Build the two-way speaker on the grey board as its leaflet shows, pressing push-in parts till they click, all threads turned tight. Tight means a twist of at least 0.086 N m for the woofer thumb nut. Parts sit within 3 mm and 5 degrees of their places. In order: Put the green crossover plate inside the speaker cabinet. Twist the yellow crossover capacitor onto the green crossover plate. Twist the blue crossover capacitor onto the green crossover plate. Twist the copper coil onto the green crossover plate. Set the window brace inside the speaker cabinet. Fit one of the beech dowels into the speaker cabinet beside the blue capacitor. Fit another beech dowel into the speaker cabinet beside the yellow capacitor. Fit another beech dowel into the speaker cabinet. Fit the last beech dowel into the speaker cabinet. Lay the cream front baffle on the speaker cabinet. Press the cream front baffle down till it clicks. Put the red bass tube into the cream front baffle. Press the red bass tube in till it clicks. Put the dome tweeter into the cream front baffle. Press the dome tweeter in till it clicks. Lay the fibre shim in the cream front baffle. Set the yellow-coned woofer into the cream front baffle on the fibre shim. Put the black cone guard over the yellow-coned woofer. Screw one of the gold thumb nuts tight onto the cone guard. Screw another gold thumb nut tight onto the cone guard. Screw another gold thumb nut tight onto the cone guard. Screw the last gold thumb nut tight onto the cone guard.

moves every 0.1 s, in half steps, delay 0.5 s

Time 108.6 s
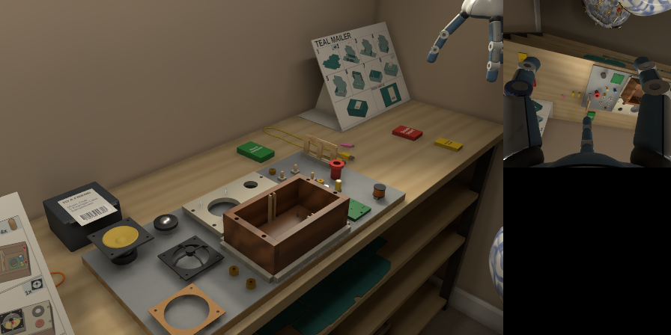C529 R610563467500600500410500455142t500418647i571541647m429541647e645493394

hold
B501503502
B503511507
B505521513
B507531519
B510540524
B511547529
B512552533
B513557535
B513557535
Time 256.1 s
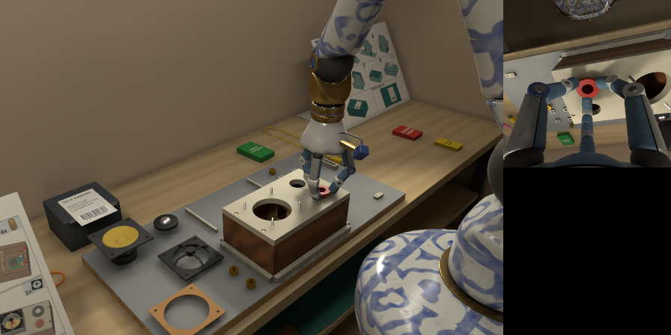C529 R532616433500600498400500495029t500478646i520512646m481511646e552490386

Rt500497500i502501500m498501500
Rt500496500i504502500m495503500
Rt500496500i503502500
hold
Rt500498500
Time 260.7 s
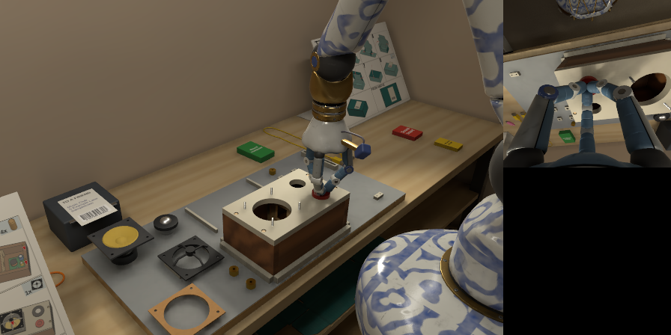C529 R533614433501600500400501495004t500490645i508504645m491505645e552490385

R429484503500486500500t500501498i502501500m497501500
R414514503500484500500t500500499m498501500
R408526502500482500500t500496500i504502500m496502500
R408528502500482500500t500498500i502501500m498501500
R410528502500482502500t500495500i505503500m495503500
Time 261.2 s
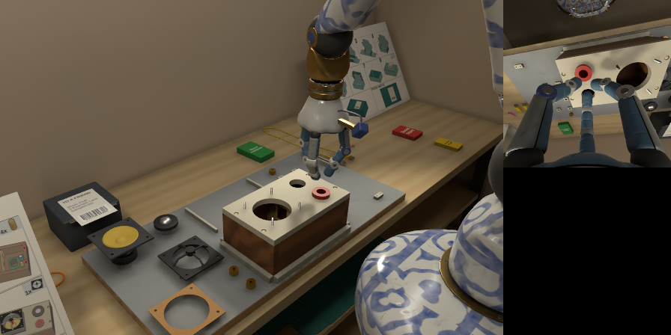C529 R529603433500600500400500493016t500482648i513508647m487507647e557487380

R410530502500482502500t500499500i502501500m499501500
R410528502500484502500t500494500i505503500m495503500
R408528502500484502500t500498500i502501500m499501500
R408528502500482502500t500493500i506503500m494504500
R410528502500482502500t500499500i501501500m498501500e445554511
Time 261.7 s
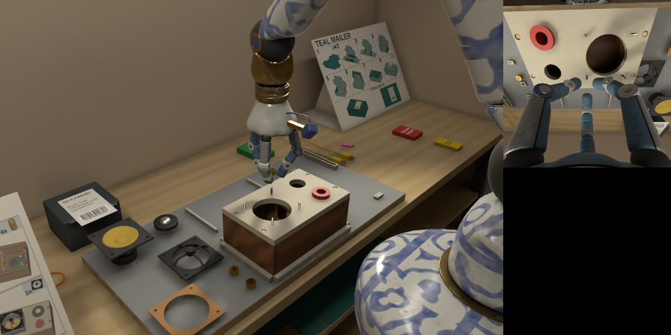C529 R503608434501600500403501475023t500481647i517510647m483509647e542495384

R410528502500482502500t500494500i506503500m494503500e447558509
R408528502500482502500t500499500i502501500m498501500e450562512
R410528502500482502500t500493500i506503500m494503500e452566514
R416530502500484502500t500499500i501501500m499501500e456570515
R439538503500488502500t500494500i505503500m495503500e468562512
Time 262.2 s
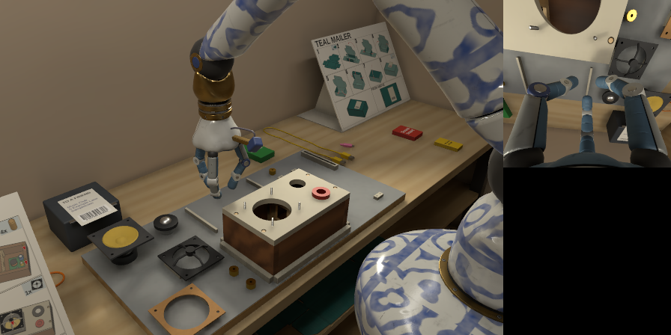C529 R480615434501600500408501461034t500475647i522512647m479512647e530505388

R466542502t500499500i501501500m499501500e478546510
R486536501501498504500t500495500i505503500m495503500e487526505
R496528501
R500516502
hold
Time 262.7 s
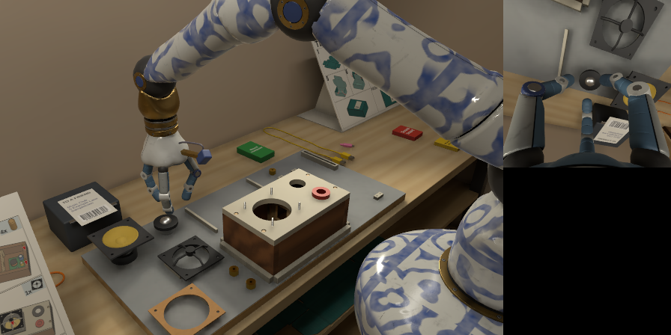C529 R455624435502600500416501447045t500469647i526515647m474515647e514526392

R502500500
hold
R502500500
R502506500
R504514499
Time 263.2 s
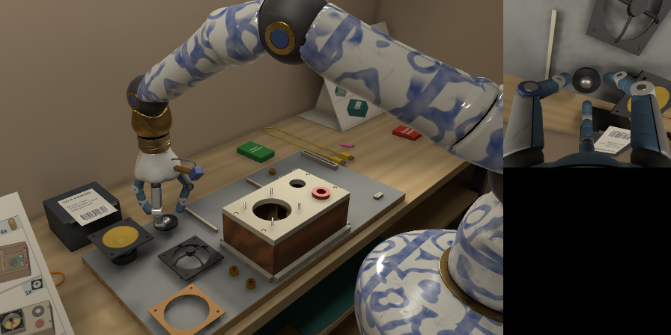C529 R453631435500600500416500446056t500464647i531518647m469518647e512531393

R502518500
R500518502
R500512502
hold
hold
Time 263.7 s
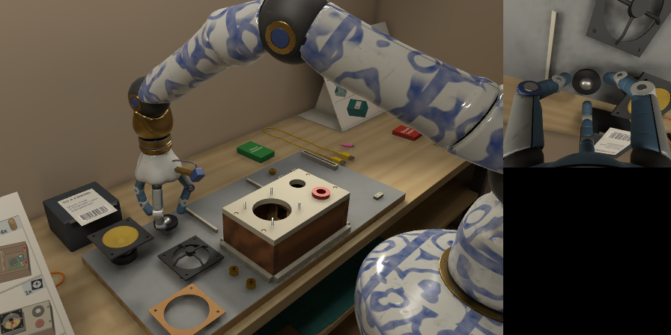C529 R454632435500600500416500446056t500464647i531518647m469518647e512531393

Rt500504500i497498500m503498500
Rt500506500i495497500m505497500
Rt500506500
Rt500506500i495497500m505497500
Rt500502500i495497500m505497500
Rt500507497i492496497m508495497
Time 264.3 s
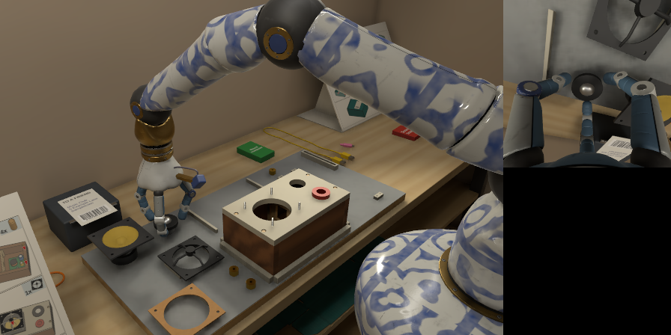C529 R454635435500600500416500446056t500464647i531518647m469518647e511532393

Rt500512495i485492494m515491494
Rt500518493i480488490m520488490
Rt500516494
hold
Rm519489491
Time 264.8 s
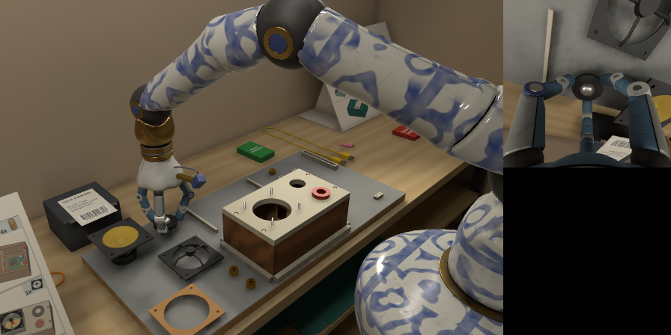C529 R454635435500600500416500446045t500470647i527515647m473515647e511532393

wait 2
R500488500
R504472499
R519452502
R540438505
R566442510
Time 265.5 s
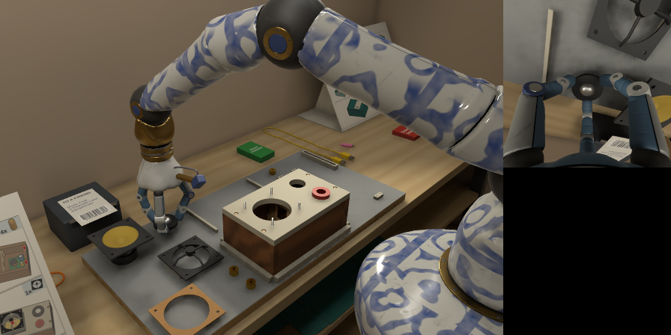C529 R454635435500600500416500446043t500471647i526515646m474515647e511532393

R585454512
R592460514
R596460513
R596460513
R594460514
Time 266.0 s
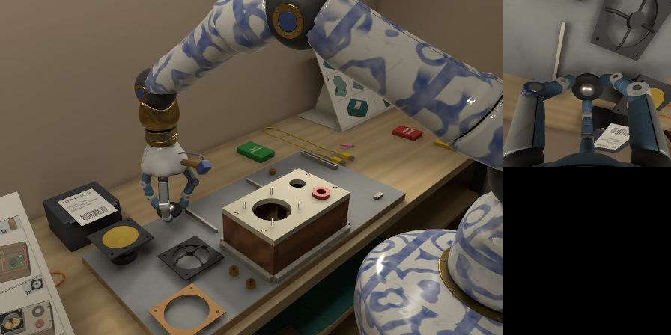C529 R460624436499600501416500446043t500471647i526515646m475515646e518520392

R594460514
R594460514e552458487
R596460515
R594460514
R596466515
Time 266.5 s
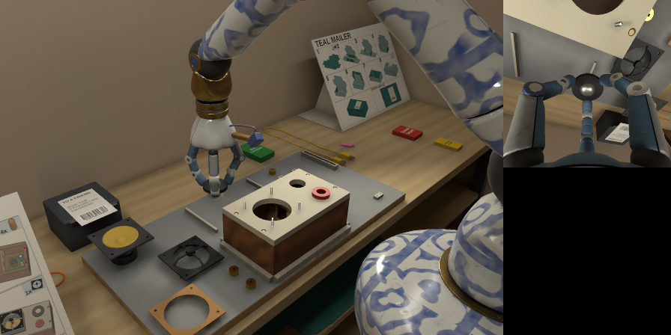C529 R485613439499600501416500446043t500471647i526515646m475515646e534502391

R590478513
R560512508
R528544505
R507548502
R502534500
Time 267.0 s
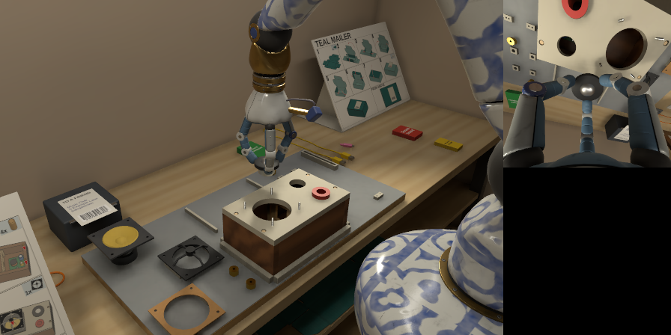C529 R511602443499600501416500446043t500471647i526515646m475515646e550491388

R502516500
hold
hold
hold
R500500498
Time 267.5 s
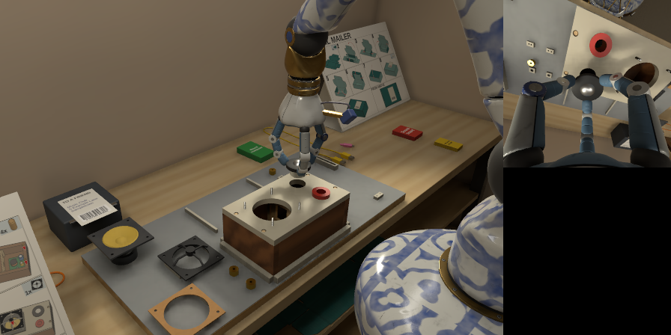C529 R522609444500600500416500446043t500471647i526515646m475515646e551493391

R498504499
R498508500500500498500
R500510500
R500512500
R500510500
R500510500
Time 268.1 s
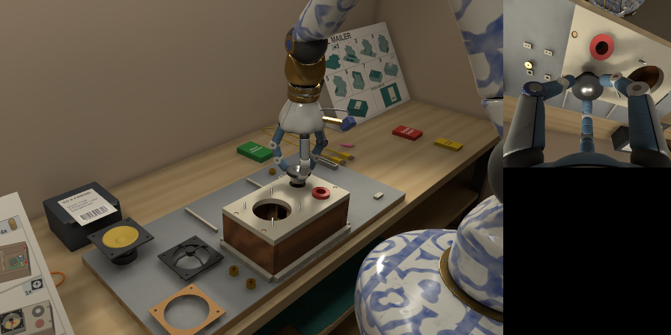C529 R522611444500600500416500446043t500471647i526515646m475515646e551493391

R500510500i480490491m518488491
R500510500
R502508500
R502504500
R500502500
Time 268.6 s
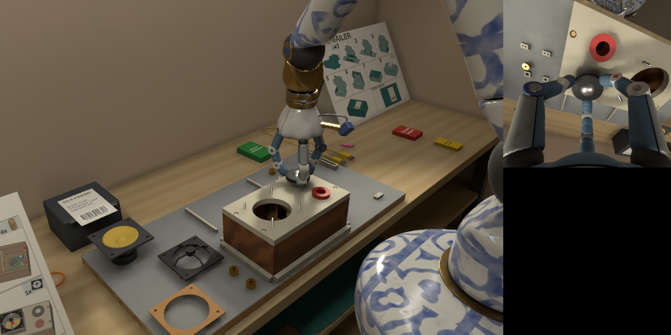C529 R522614444501600500416501446043t500471647i526515646m475515646e549494393

hold
hold
Rt500514495i483490493m518490493
Rt500507498i492495497m508495497
Rt500499500i500501500m500500501
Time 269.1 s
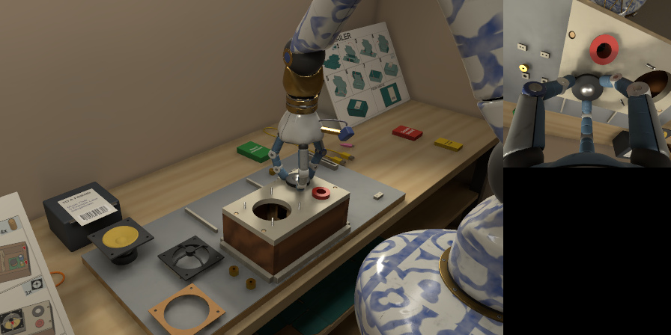C529 R522616444501600500416501446043t500471647i525515646m474514646e548495394

Rt500499500i501501500m499500500
Rt500499500i501501500m498501500
Rt500498500i501501500
Rt500496500i503502500m496502500
Rt500494500i505503500m494504500
Rm494504500
Rm495504500
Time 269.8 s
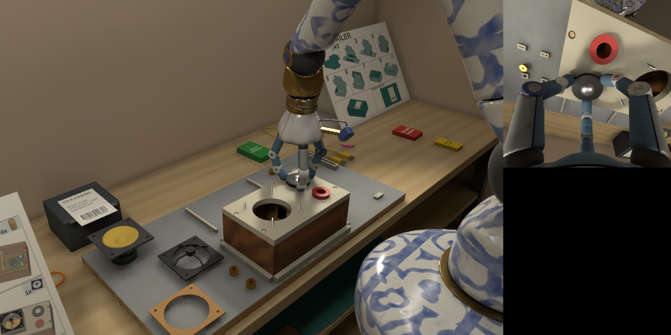C529 R522616444501600500416501446046t500469647i527516647m473515647e548495394

Ri501500500m496503500
R500496500
R498492499
R498490499m502499500
R500488500m503498500
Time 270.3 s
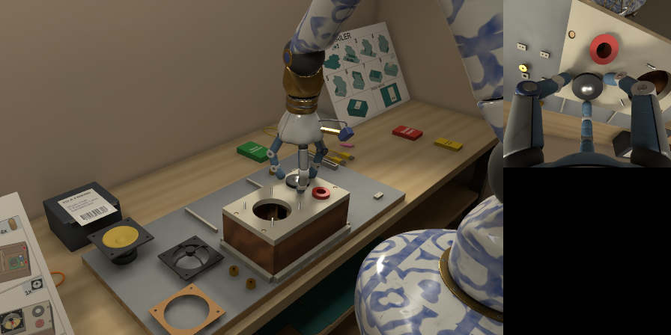C529 R522616444501600500416501446059t500463647i532519647m467519646e548495394

R502490501
hold
hold
Rt500505500i496498500m503498500
Rt500511500i492495500m508496500
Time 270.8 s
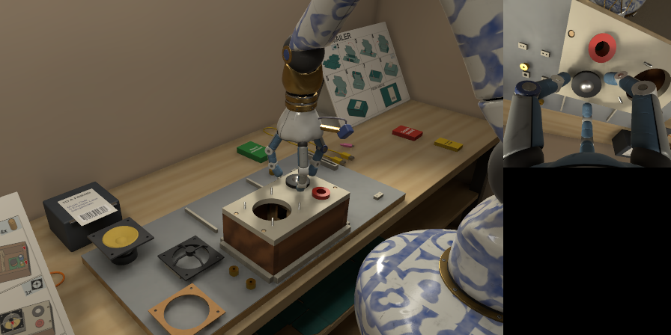C529 R522614444501600500416501446061t500463647i532519647m465520646e549495393

Rt500511500i490494500m510494500
Rt500506500i495497500
Rt500503500i496498500
Rt500504499i497498499m502499499
Rt500501500i498499500m501500500
R500502500m501500500
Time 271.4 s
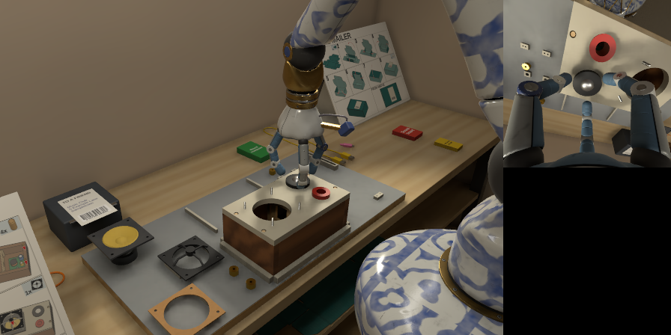C529 R522613444501600500416501446047t500470647i528516647m472517646e549494393

R500504500t500499500
R500506500
R500508500
R500512500
R500516500
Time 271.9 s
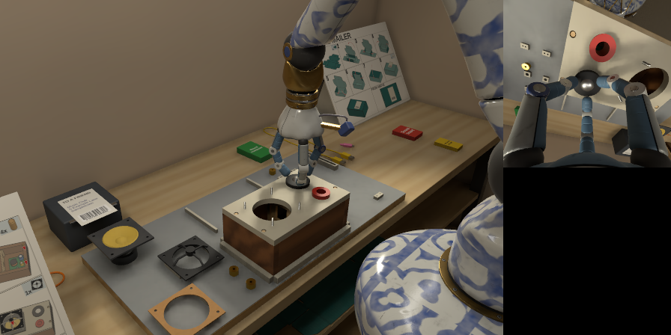C529 R522613444501600500416501446034t500476647i522512646m478513646e549494393

R500520500m500500501
R500522500
Rt500502499i498500500m501499500
Rt500507498i492497498m508496497
R502518501500500500500t500513495i485493495m515492493
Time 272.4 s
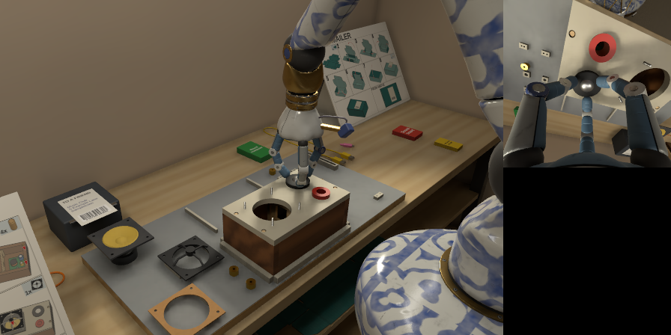C529 R522614444501600500416500446034t500475647i522512646m478513646e549494393

Rt500516494i482491493m518490491
hold
hold
R500508500
R500496500t500514494
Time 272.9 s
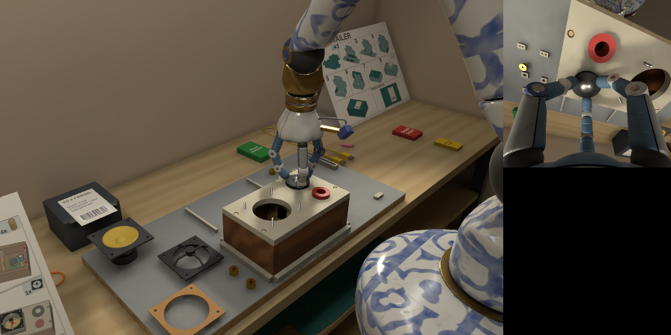C529 R522615444501600500416500446034t500476646i522512644m478512646e549495394

R500470500t500510496i486493496m514492494
R497444495502502500500t500501499i505503503m504496498
R486448479502510500500t500486504i517510507m488507505
R472472464500522500500t500490504i513507506m489506505
R461492450500530500500t500490502i512507503m489507503
R455500443500534500500t500497501i504502501m496502501e481496465
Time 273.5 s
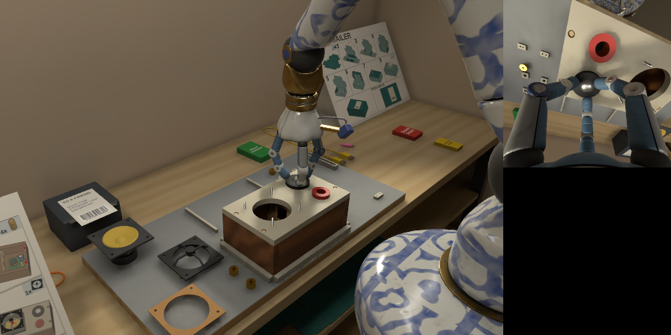C529 R522614444501600499416500446019t500481645i510506640m481512645e550494393

R452504440500538500500t500492500i507504500m493504500
R452504438500538500500t500498500i502501500m498501500
R454504439498536500500t500493500i506504500m494504500
R454504437498536500500t500498500i502501500m498501500
R454504439500538500500t500493500i506504500m493504500
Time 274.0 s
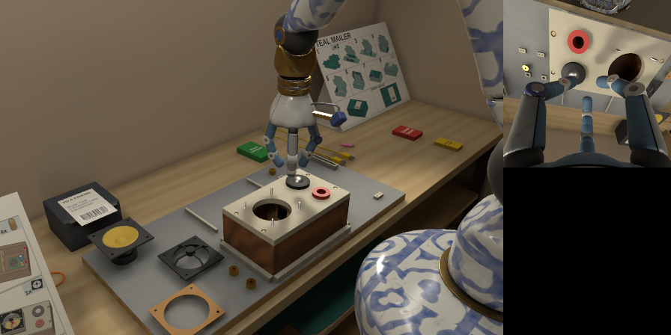C529 R516605437501600500409501459036t500474647i522513646m478513646e551490385

R454504439500538500500t500498500i502501500m498501500
R454504439500536502500t500494500i506504500m494503500
R454504439500536502500t500498500i502501500m498501500
R454504439498538500500t500493500i506504500m494504500
R452504440498538500500t500498500i502501500m498501500
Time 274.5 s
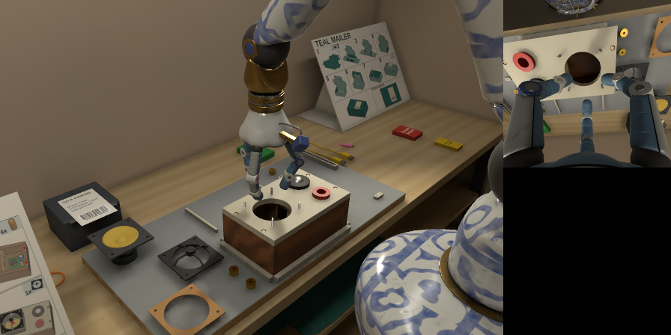C529 R503606420501600500400501493052t500466647i529517647m471517647e546490376

R452504440500536500500t500493500i506503500m494504500
R452504438500538502500t500498500i502501500m498501500
R454504439500536502500t500493500i507504500m493504500e476514463
R457506443500534500500t500498500i502501500m498501500e474516461
R461514450498532500500t500493500i506504500m494503500
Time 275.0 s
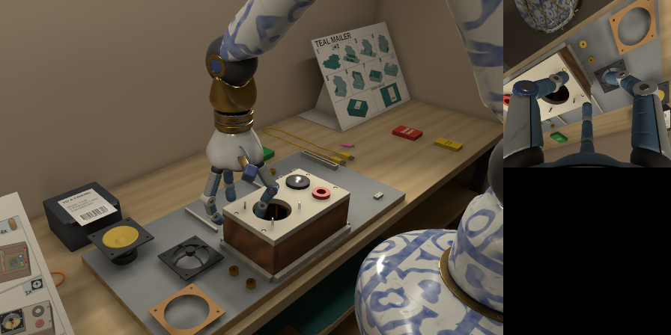C529 R489607401501600500405501532066t500458647i535521647m465521647e539492367

R467526459499526502500t500498500i502501500m498501500
R476538469500520502500t500493500i507504500m493504500
R484550475500514500500t500498500i503501500m497501500
R490560486500508500500t500493500i507504500m493504500
R497568497t500498500i502501500m498501500
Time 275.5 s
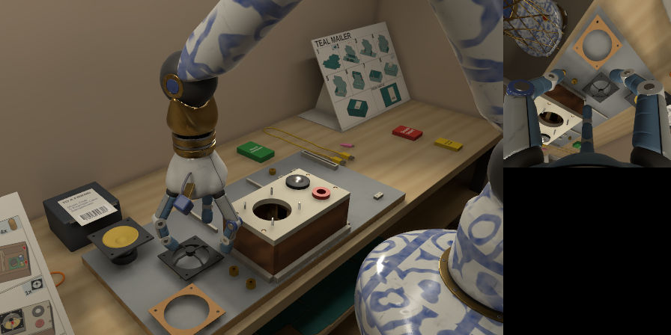C529 R476609385501600500422501562079t500452647i541524647m459524647e532496357

R500562500t500493500i506504500m494504500
R502552500t500498500i502501500m498501500
R502538500t500493500i507504500m493504500
R500524500t500494500
R500512500
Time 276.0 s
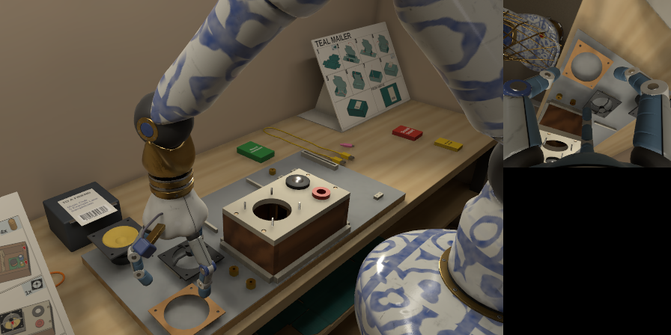C529 R471622378501600500432501573094t500445647i548527647m452527647e523504355

hold
hold
hold
R500508500
R500518500500500502500
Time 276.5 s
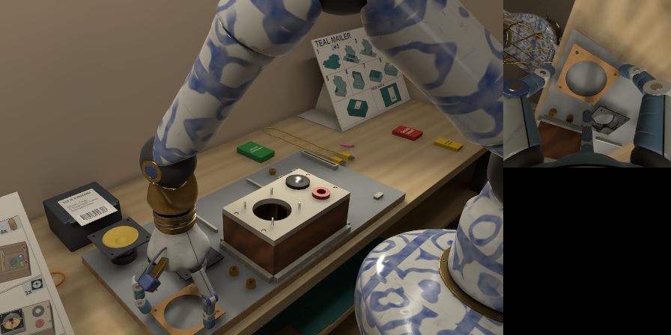C529 R471634378501600500432501573110t500437647i555531647m446531647e518509356

R500520500
R500518502
hold
R500502500
hold
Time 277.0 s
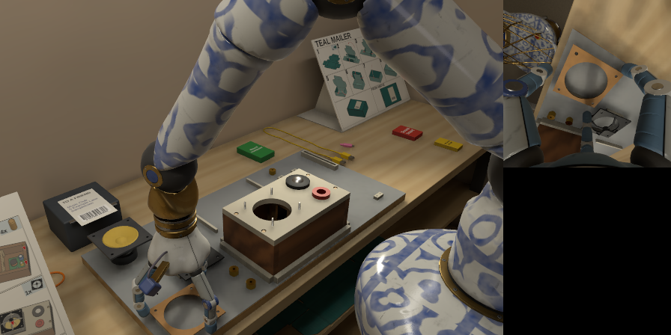C529 R471636378500600500432500573112t500436647i555532647m445532647e517510356

R500500500t500507500i496498500m504498500
Rt500513500i491495500m509495500
Ri490495500m510494500
Ri496498500m504498500
Rt500495500
Rt500498500i492496500m508496500
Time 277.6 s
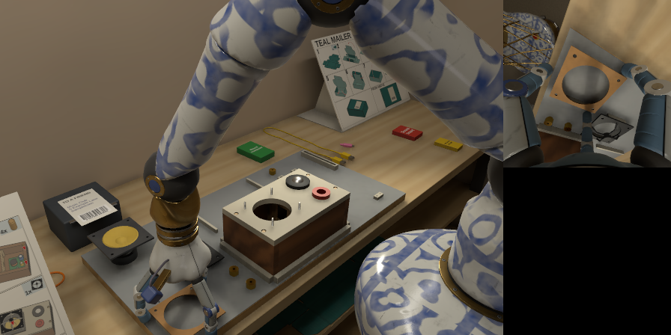C529 R471638378500600500432500573112t500436647i555532647m445532647e516512357

Rt500501500i490495500m510495500
hold
hold
hold
hold
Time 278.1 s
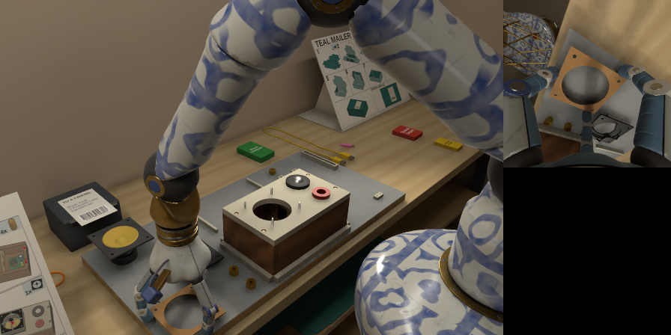C529 R471638378500600500432500573100t500445647i551529647m449529647e516512357

hold
R500488500
R500474500
R500448500
R500424502498500500500
R506414507m509498500
R514414515500500500500
R527428535e548460503
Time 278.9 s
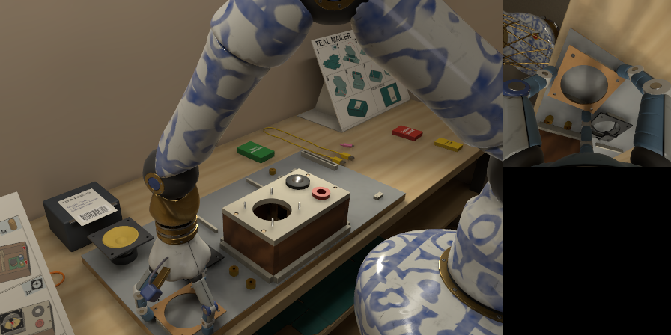C529 R471636378500600500432500573099t500443647i551528647m449527647e517510356

R542446555
R551468566
R559480572i491498500
R559486574
R559488572
